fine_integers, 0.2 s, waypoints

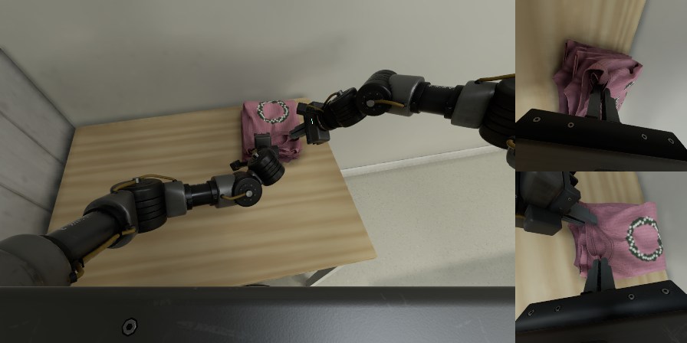R 627 -116 106, 29 51 -81, 91 11 40, 3. L 625 -12 62, 82 5 -57, 57 6 82, 5. Base. Head 0 58. Camera 119 0 697, 53 0 -85, 0 -100 0
62747,-11595,10629,-18075,-22654,-9344,253,62455,-1210,6178,15718,17166,8677,455,0,0,0,-5,10124

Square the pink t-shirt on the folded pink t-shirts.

62634,-11784,10209,-18243,-22898,-9480,262,62175,-1615,6363,15750,17176,8618,0,1,0,0,-1,10123
